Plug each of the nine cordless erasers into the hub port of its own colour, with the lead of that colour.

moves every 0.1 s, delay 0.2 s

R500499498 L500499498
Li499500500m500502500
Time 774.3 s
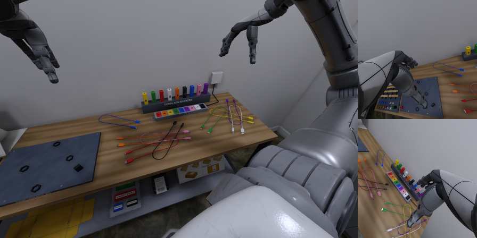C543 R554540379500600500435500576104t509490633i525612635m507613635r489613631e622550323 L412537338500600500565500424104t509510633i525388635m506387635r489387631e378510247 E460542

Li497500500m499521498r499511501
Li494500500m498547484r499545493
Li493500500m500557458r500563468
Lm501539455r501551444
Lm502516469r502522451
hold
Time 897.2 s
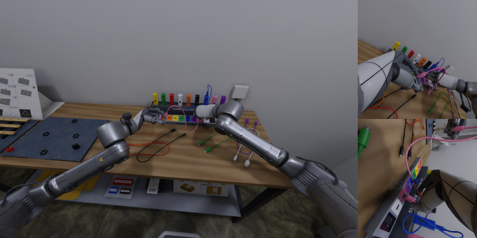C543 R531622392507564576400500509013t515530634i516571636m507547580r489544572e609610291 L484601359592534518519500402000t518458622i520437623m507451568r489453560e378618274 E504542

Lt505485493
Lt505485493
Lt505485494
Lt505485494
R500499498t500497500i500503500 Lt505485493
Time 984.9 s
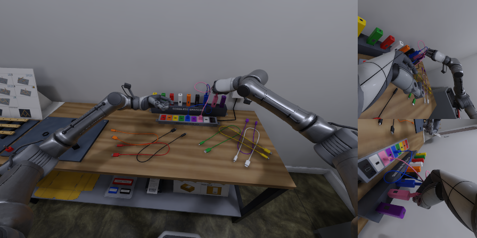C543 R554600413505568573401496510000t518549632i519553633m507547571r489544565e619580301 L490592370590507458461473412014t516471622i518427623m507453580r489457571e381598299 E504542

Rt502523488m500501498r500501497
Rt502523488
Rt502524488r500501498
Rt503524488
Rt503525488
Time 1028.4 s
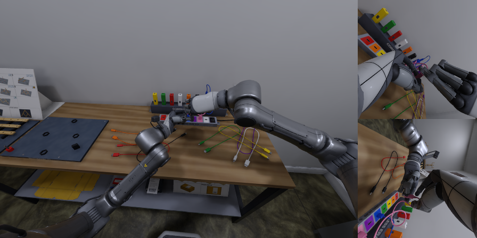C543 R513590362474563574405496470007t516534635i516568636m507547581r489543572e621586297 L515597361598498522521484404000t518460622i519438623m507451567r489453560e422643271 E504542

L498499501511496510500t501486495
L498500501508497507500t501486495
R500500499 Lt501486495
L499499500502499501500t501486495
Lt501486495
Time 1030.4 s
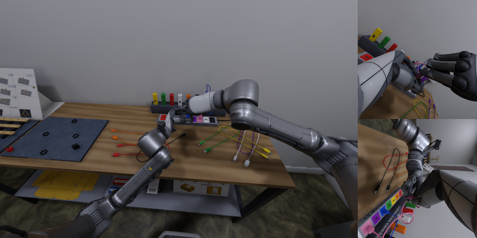C543 R513590361481564574403500476000t517542635i517559636m507547576r489544568e619587298 L514598363595508529529504404000t518460622i519438623m507451567r489453560e424644270 E504542

Rt501510497i501491497m500500497r500501498 Lt501485495
Rt501510497 Lt501485495
Rt501507498i501494498m500500501r500500501 Lt501485494
Rt500501499i500500499m500500505r500499504 Lt501485494
Rt500497499i500503499m500500503r500499506 Lt501485494
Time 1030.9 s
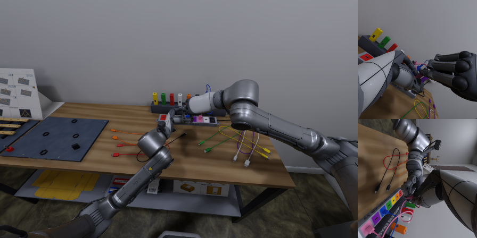C543 R513590361481564574403500476000t517542635i517559636m507547573r489544565e619587298 L514598363595508529529504404000t518460622i519438623m507451567r489453560e424644270 E504542

Rt500496499i500504499m500500502r500500505 Lt501485494
Rm500500502 Lt501485494
Lt501485494
Rm500500502 Lt501485494
Rm500500502 Lt501485494
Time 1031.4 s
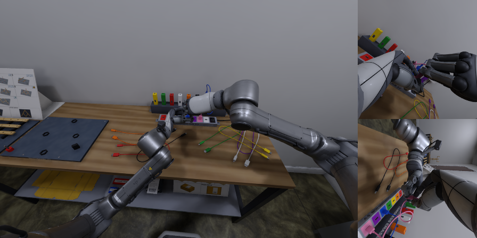C543 R513590361481564574403500476001t516538634i517564635m507547579r489544571e620587298 L514598363595508529529504404000t518460622i519438623m507451567r489453560e424644270 E504542

Rm500500502 Lt501485494
R500499498 Lt501485494
Lt501485494
Lt501485494
Lt501486494
Lt501486494
Rt500501500i500499500 Lt501486495
Rt501504500i500496500 Lt501486495
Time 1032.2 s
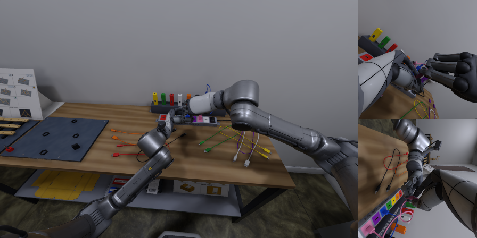C543 R513590361481564574403500476001t516538634i517564635m507547580r489544571e620587298 L514598363595508529529504404000t518460622i519438623m507451567r489453560e424644270 E504542

Lt501486495
Rt500504500i500496500 Lt501485494
Rt500501500i500499500 Lt501485494
Rt500505498i501495498m500500499r500500499 Lt501486494
R499500499t500507497i501493497m500500496r500500497 Lt501486494
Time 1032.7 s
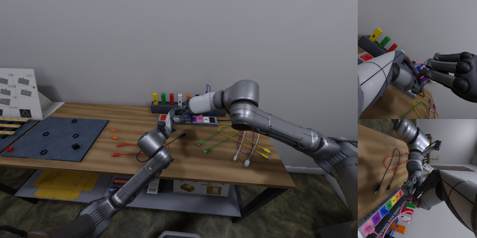C543 R513590361481564574403500476000t517541635i517561636m507547580r489544571e620587298 L514598363595508529529504404000t518460622i519438623m507451567r489453560e424644270 E504542

Rt500508498i501492498 Lt501486494
Rt500507498i501493498m500500497r500500497 Lt501486495
Rm500500497r500500497 Lt501486495
Rt501506498i501494498m500500497r500500497 Lt501486495
Rt501505499i501496499m500500497r500501497 Lt501485494
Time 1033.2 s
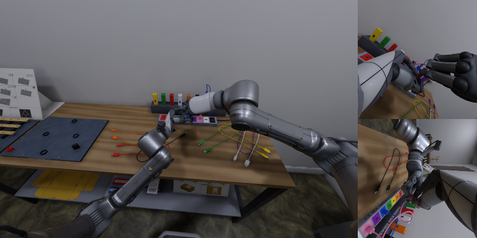C543 R513590361481564574403500476000t517541634i517559635m507547575r489544567e620587298 L514598363595508529529504404000t518460622i519438623m507451567r489453560e424644270 E504542

Lt501485494
Lt501485494
Rr500500501 Lt500486494
Rt501507498i501493498 Lt500486494
Rt501508497i501492497m500500499r500500499 Lt500486494
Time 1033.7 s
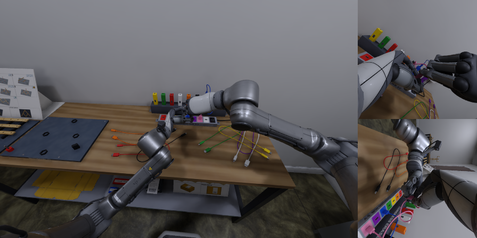C543 R513590361481564574403500476000t517541635i518560636m507547573r489545565e620587298 L514598363595508529529504404000t518460622i519438623m507451567r489453560e424644270 E504542

Rt501509497i501491497m500501498r500501498 Lt500486495
Rt501508497m500501497r500501497 Lt500486495
Rt501509497 Lt500486495
Rt501509497 Lt500485494
Rt501509497m500500499 Lt500485494
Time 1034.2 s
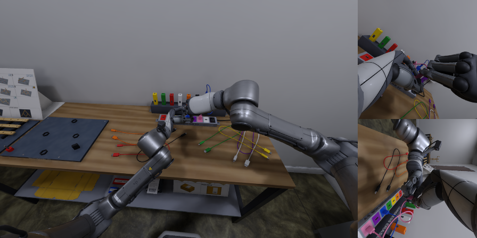C543 R513590361481564574403500476000t517541634i518559635m507548569r489546562e620587298 L514598363595508529529504404000t518460622i519438623m507451567r489453560e424644270 E504542

Lt500489496i502511494
Lt500496499i501504498
Lt500501500i500499500
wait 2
Lt500501500i500500499
Lt500503500i500497500
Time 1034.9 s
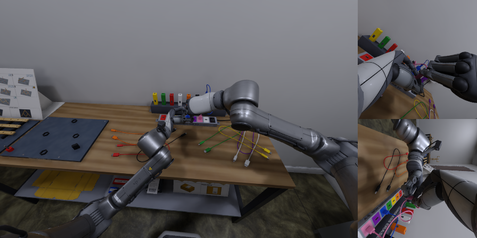C543 R513590361481564574403500476000t517541634i518559635m507548569r489546562e620587298 L514598363595508529529504404002t518462622i519436624m507451567r489453560e424644270 E504542

Lt499506500i499493500m500501504r500501503
Li499494500m500502507r500503506
Li499497500m500502508r500503507
Lt500501500m500500507r500502507
Lm500500505
